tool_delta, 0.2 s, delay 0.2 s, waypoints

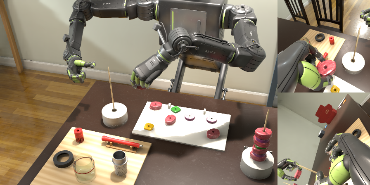R -233 706 1128, 83 -13 -54, -53 6 -84, 34, tips 16 13 109, 15 81 110, 7 43 74, -10 40 66, -21 39 60. L -25 687 1002, -19 93 32, 85 -1 52, 19, tips 15 -23 124, 15 -71 125, 6 -45 63, -10 -42 56, -22 -42 51. Base. Camera 917, -3 59 81, 100 5 0

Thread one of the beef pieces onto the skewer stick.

R500500500500499500499t500501501i500500500m500500499r500500499l500500499 L595447478505500490485t501486497i502513497m500500500r500499499l500500500 B500500500
